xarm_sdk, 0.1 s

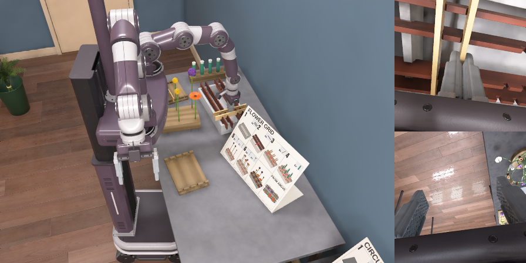R 103 -498 574, 5 -35 -94, 99 14 0, 94. L 457 313 96, -1 0 -100, -36 93 0, 5. Base. Camera 276 -1140 1442, 0 69 -72, 100 0 0
right.set_servo_cartesian([103.0, -498.2, 574.3, -179.8, 20.6, 97.9])
right.set_gripper_position(850)
left.set_servo_cartesian([456.9, 313.3, 96.0, 179.8, -0.3, -158.7])
left.set_gripper_position(45)
base.move(0.0, 0.0, 0.0)

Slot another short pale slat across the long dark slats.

right.set_servo_cartesian([103.3, -497.9, 574.5, -179.9, 20.7, 97.9])
left.set_servo_cartesian([456.9, 313.4, 95.2, 179.8, -0.2, -158.7])
left.set_gripper_position(180)
base.move(-0.1, 0.1, 0.0)
